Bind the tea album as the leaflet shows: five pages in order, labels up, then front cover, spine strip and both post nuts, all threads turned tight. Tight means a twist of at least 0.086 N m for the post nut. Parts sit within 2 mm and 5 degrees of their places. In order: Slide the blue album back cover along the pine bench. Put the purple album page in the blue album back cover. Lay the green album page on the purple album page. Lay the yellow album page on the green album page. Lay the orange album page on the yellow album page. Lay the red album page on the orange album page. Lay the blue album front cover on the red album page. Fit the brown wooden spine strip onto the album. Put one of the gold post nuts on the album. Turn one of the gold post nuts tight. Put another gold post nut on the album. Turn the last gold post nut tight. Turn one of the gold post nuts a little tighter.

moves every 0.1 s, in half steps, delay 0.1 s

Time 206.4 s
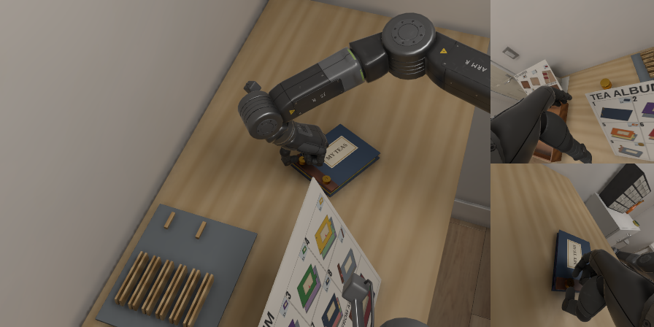C551 R523772472500600500586500551011t517529606i518565608m507544574r490540566l479540559e570699481 L506701310501600500599499513096t515512623i521394624m504394625r487393622l472396602e575702272

R504498502500382500500l500499501e530476529
R504498502500382500500
R503498500500382500500
R501498501500384500500
R501498501501384501500
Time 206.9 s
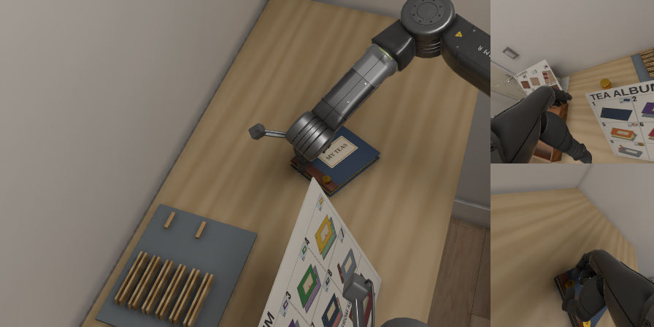C551 R523772472500600499496501600011t517529606i518565608m507544574r490540566l479539559e582695492 L506701310501600500599499513096t515512623i521394624m504394625r487393622l472396602e575702272

R500498500501386501500
R500504500501392501500
R500508500499408501500
R501506501499446501500
hold
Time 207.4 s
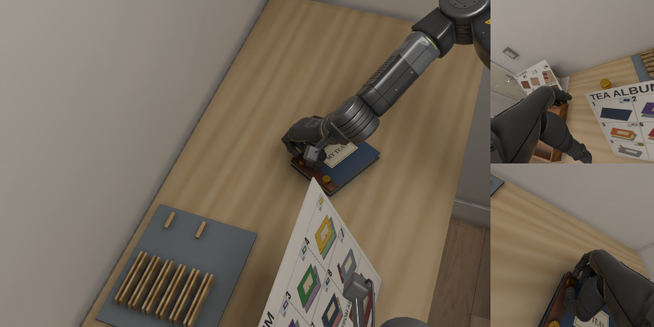C551 R523774472500600500425500566011t517529606i518565608m507544574r490540566l479539560e600698502 L506701310500600500599500513096t515512623i521394624m504394625r487393622l472396602e575702272

hold
hold
R501498499500500500500
hold
hold
R503500500t500505500i500495500
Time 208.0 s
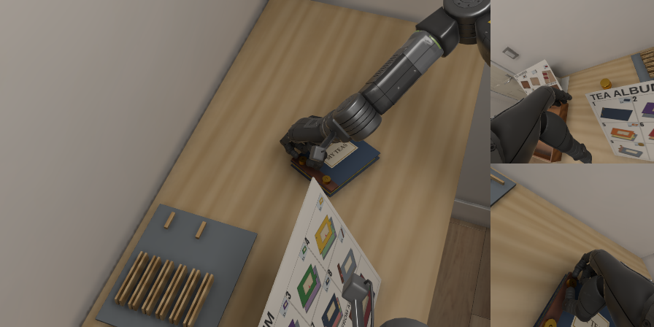C551 R523774473500600500422500563011t517529606i518565608m507544574r490540566l479539559e602699503 L506701310500600500599499513096t515512623i521394624m504394625r487393622l472396602e575702272

R504504499501502501500
R504504499501504501500t500503500i500494499
R503500500500508500500t500498500i500499499
R503498500500520500500t501501499i501496498m500500499r500500499l500500499
R504498499500534500500t501506497i501493496m500500497r500500497l501500497
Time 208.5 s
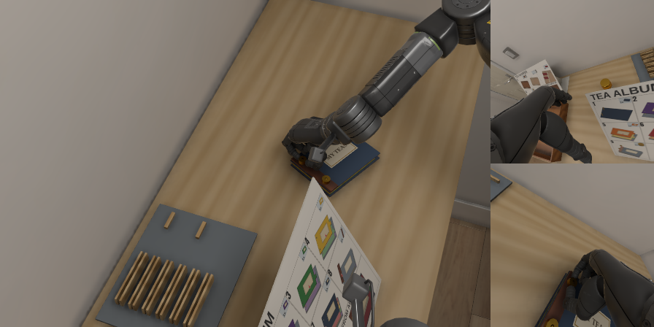C551 R523775473500600500425500566007t517531606i518562608m507544574r490540566l479539559e601699502 L506701310500600500599500513096t515512623i521394624m504394625r487393622l472396602e575702272

R503500497500554500500t501509496i502491496
R503500497500574500500t500505498i501495498m500500497r500500497l501501497
R502500496500590500500m500500497r500500497l501500497
R502500496500602500500t501506498i500494498m500500497l500500498
R502500496500608500500m500500497r499500497l500500498e426500448
